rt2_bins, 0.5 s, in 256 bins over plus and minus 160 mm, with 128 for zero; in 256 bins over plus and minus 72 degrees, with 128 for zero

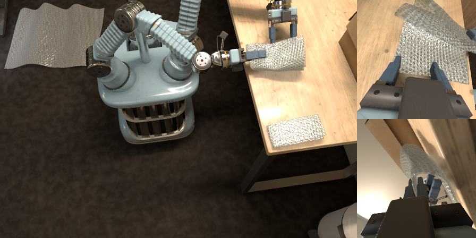R 298 446 921, 0 100 0, -38 0 -92, 8. L 231 551 883, 75 -1 -67, -1 -100 0, 70. Camera 950 89 1930, -40 2 -91, 14 99 -4

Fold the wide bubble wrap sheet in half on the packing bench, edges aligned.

0 88 128 124 128 156 128 255 127 128 128 128 128 128 67
